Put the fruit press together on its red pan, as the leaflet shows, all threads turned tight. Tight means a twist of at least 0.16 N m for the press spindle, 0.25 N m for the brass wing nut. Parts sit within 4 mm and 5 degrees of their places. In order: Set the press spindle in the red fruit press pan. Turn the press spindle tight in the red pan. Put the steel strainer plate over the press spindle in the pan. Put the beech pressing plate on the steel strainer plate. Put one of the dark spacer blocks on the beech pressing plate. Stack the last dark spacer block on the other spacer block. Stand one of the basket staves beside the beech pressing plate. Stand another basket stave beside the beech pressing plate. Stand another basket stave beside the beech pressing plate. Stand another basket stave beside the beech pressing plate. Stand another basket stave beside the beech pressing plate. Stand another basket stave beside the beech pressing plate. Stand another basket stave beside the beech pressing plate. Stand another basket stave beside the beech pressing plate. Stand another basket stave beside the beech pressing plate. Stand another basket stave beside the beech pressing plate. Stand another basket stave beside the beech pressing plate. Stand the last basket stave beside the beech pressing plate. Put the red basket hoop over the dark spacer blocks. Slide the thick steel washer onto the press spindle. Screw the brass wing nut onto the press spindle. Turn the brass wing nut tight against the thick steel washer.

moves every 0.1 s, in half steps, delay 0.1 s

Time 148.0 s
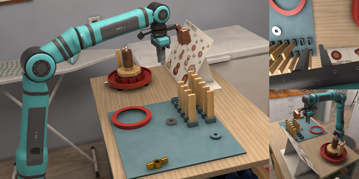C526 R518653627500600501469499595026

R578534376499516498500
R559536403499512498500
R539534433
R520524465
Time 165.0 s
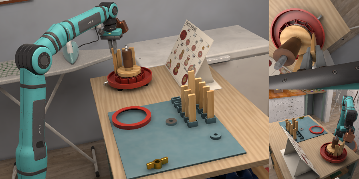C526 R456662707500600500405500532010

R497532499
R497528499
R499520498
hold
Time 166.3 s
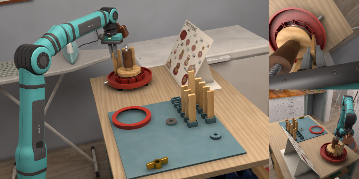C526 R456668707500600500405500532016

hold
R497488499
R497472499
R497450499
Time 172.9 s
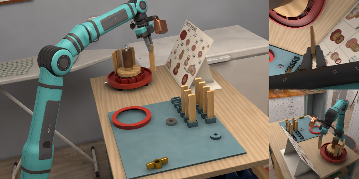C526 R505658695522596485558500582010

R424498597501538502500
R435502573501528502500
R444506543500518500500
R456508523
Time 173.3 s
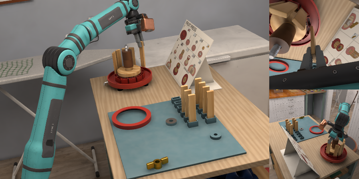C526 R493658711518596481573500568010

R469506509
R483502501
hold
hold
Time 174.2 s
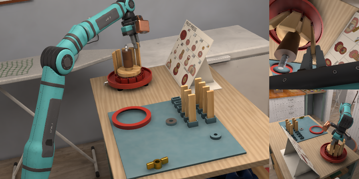C526 R488660714518596480575500567010

R498520496
R498526496
R499532498
R499530498
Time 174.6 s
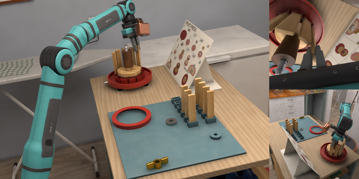C526 R488664714517597480575500566010

R499520498
hold
R498500496
hold
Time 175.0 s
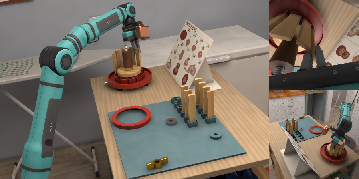C526 R488668714517597480575500567010

hold
R498498496500500500510
R498498496500500500505
hold
hold
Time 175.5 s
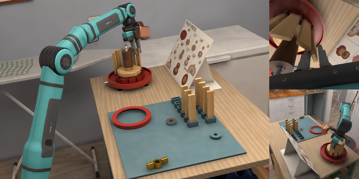C526 R489668714517597481575500566019

R497486499
R497468499
R498444496
R499424494
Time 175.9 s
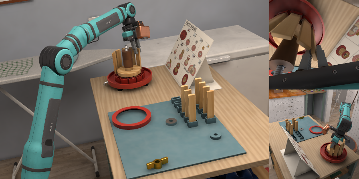C526 R489667714517597480575500566015

R507422480500496500500
R516434456503492501500
R530458422503482503503
R544480388506474504500
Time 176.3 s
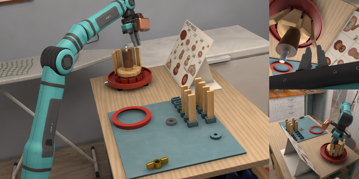C526 R489656712517597481574500568015

R551496363507466506500
R558504349508462508500
R560508344506460508500
R561508342505460507500
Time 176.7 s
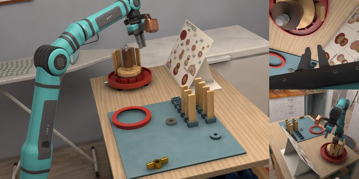C526 R497654692517598487561500579018

R561508342505460507503
R558508340505462507500
R558508340503462507500
R559508342503462507500
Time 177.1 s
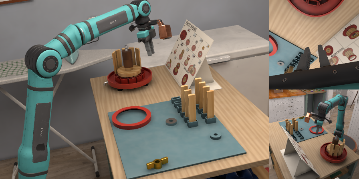C526 R507656667514599494542500591021

R561508342501462508500
R560508340501462508500
R560508340501462508503
R557508339501462508500
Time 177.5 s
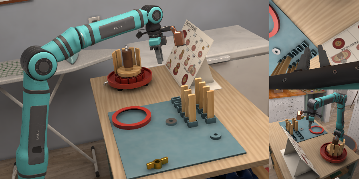C526 R517658642510599498522500598021

R558508340501462508500
R560510340499462509500
R558510345499464509500
R555512353499464509500
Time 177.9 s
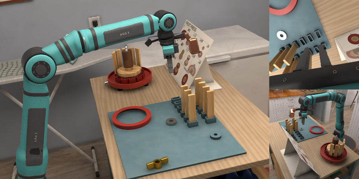C526 R527660617505600501501499600024

R544510375499470507503
R533506403498476505500
R521504437499484503500
hold
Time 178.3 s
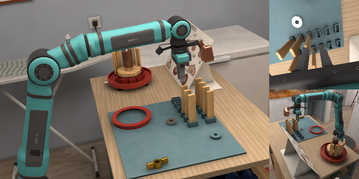C526 R535662596501600501483499599027

hold
hold
hold
hold
hold
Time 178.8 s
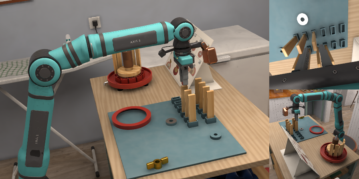C526 R537662592500600501479499598027

R497508499
R497522499500500500497
R497542499
R498554501
R496552502
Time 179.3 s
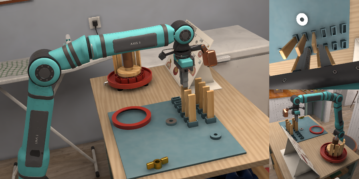C526 R537666592500600501479499598024

R496542502
R496524500
R497512499500500500476
hold
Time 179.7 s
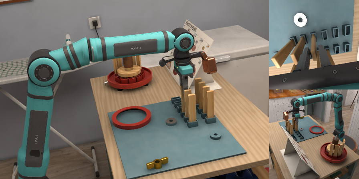C526 R536673592500600501479499598022

hold
hold
R499496498
R497480499
R497462499
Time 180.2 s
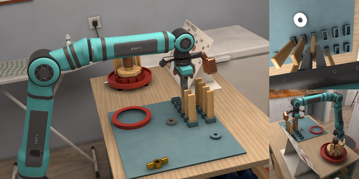C526 R537673592500600501479499598010

R496436502
R492424506499502498500
R472428521500508500500
R447444540500520500500
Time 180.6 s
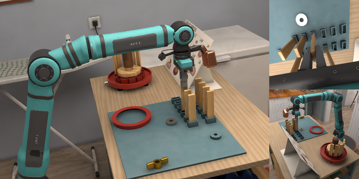C526 R536664592500600501480499598010

R417464566500534500500
R396480588500548500500
R383490602500554500500
R377494609500556500500
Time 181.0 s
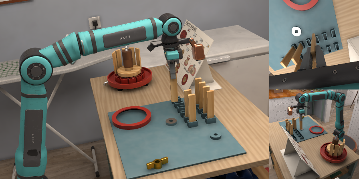C526 R524659603500600500499500600010

R378496613500556500500
R379496614500556500500
R383496617501556502500
R386496620501556502500
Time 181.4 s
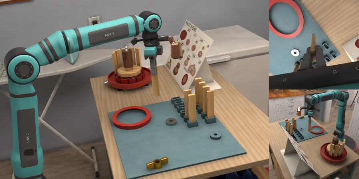C526 R507659619501600500526500597010

R389494623503558501500
R391496627500558500500
R394494630502558499500
R397494631501558502500
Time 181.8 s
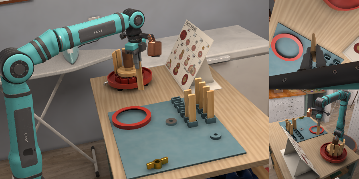C526 R487658641501600499558500581010

R400494634503556501500
R403494635501556502500
R406494638501554502500
R409494639501554502500
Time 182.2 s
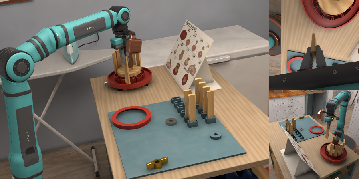C526 R471658662501600499581500559010

R415496638503554501500
R422496633502552499500
R438498615502544499500
R458502596501534502500
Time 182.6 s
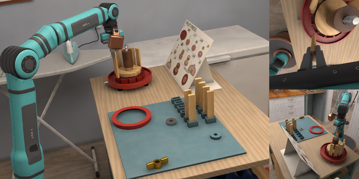C526 R459658682501600499593500536010

R482506571501522502500
R500510552
R506508530
hold
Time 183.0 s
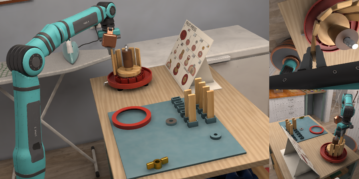C526 R455659696500600499598500520010

hold
hold
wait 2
R497502499
R497508499
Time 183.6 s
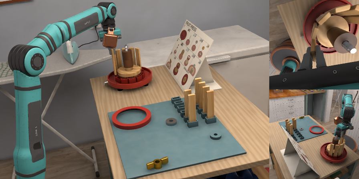C526 R455660697500600500598500520010

R497514499
R498518496
R498522496
R498526496
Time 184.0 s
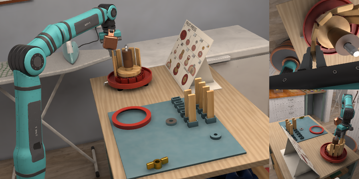C526 R455662698500600500598500520010

R498532496
R499530498
R499520498
hold
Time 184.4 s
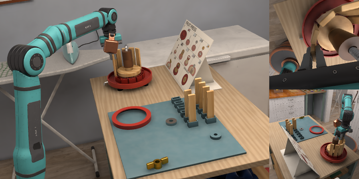C526 R455667698500600500598500520010

hold
hold
R497498497500500500510
R497498497500500500505
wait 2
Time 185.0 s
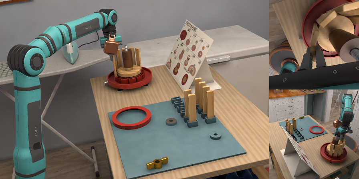C526 R455668698500600500598500520010

hold
hold
hold
hold
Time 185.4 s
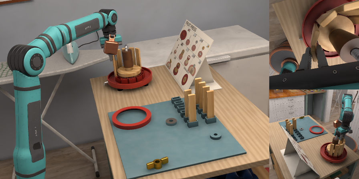C526 R455668698500600500598500520015

R499492498
R499476498
R499456498
R500432496
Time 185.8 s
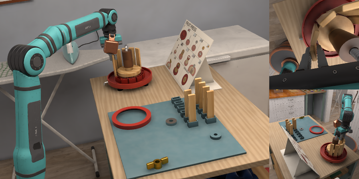C526 R455667698500600500598500520015

R505418491
R523426473500490500500
R547446452500480500503
R579472425500464500500
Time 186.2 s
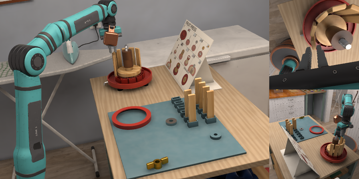C526 R457656696500600500597500522015

R600490403500452500500
R616502390500444500500
R622506383502440499500
R624508382501440497500
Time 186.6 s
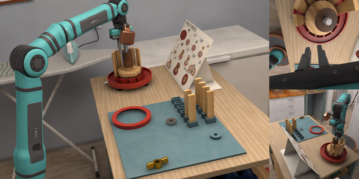C526 R473654681499600500588501547018

R625508380501442497503
R625508380499442498500
R625510380499442498500
R626510381499442498500
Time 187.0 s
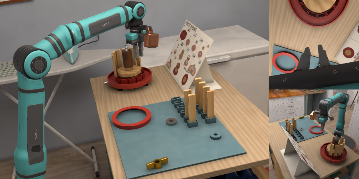C526 R493656663499600501569500573021

R625510380499442498500
R625508380499442498500
R627508381499442498503
R626508381499442498500
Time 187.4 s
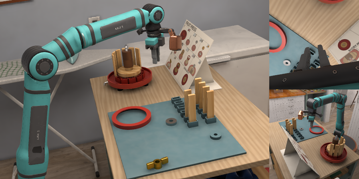C526 R513657644499600501542500591021

R626510381499442498504
R625510380499442498500
R625510380499440498500
R619508386499442498500
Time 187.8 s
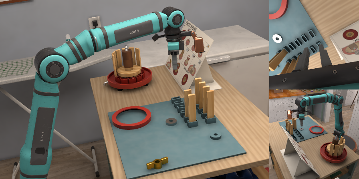C526 R534659625500600500510500599026

R607510398499446498500
R583510419499460498500
R558512443500476500500
R532508467500488500500
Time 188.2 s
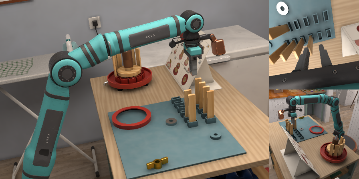C526 R551661610500600500482500598026

hold
hold
hold
R499498498
hold
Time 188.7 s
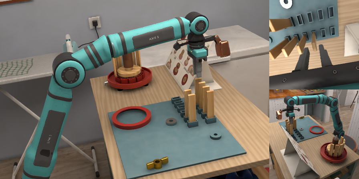C526 R553662607500600500479500598026

hold
R497510499
R497522499
R497542499
R500552500500500500497
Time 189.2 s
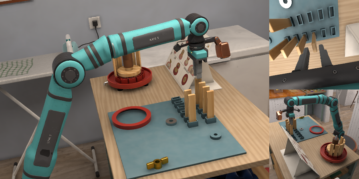C526 R554664607500600500479500598026

R499552498
R500542500
R497526499
R497512499501500497477
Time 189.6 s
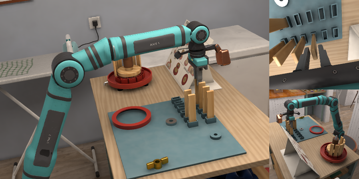C526 R554673607500600500479500598023

hold
hold
R499500498500500500500
R499496498
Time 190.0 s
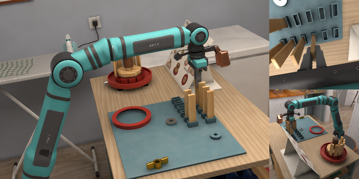C526 R554674607500600500479500598010

R499480498
R497460499
R496434502
R491420510500498500500
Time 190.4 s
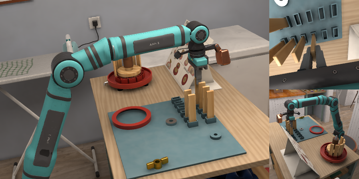C526 R554671607500600500479500598010

R477428534500488500500
R459446563500474500500
R439468598500454500500
R422482624500438500500
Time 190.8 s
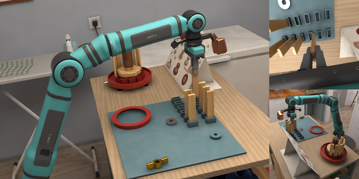C526 R550660613500600500471500596010

R413490639500430500500
R409494643501430502500
R408494646501430502500
R408494646503432501500
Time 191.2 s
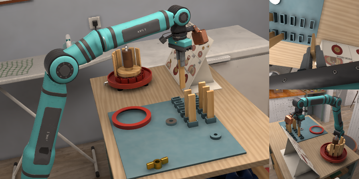C526 R537659635500600499438501579010

R408494646503430501500
R408494646503430501500
R408494646501430502500
R408494648500432500500
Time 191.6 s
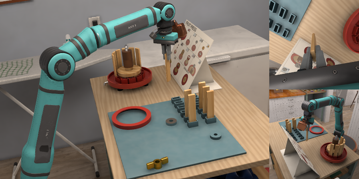C526 R523658658500600500413500549010

R408494646500434500500
R408494646502434499500
R411494642503434501500
R415496636503434501500
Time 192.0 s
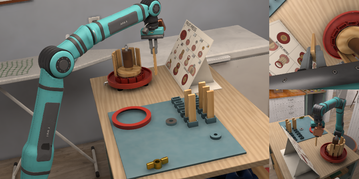C526 R508658682501600499401501514010

R426500616501444502500
R436502595501456502500
R449506565501472502500
R460508543
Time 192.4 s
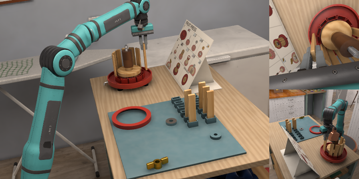C526 R498658699500600500401500486010

R473506523
hold
hold
hold
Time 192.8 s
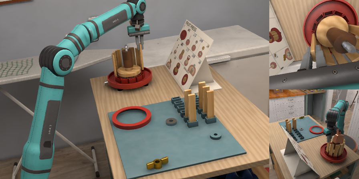C526 R492659705499600500402499480010

hold
R497502499
R497508499
R497514497
R498518496
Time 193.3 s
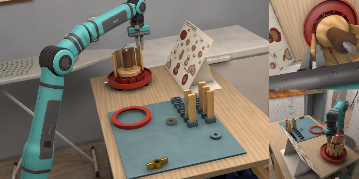C526 R492661705499600500402499480010

R498522496
R498528496
R497532499500502500500
R497530499
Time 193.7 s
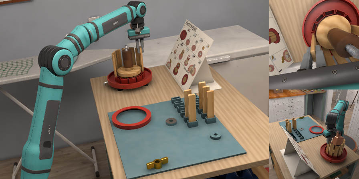C526 R492665705500600500402500480010

R497520499
hold
hold
hold
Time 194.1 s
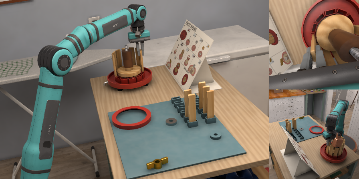C526 R492668705500600500402500481010

hold
R498498496502500499510
R498498496502500499505
hold
hold
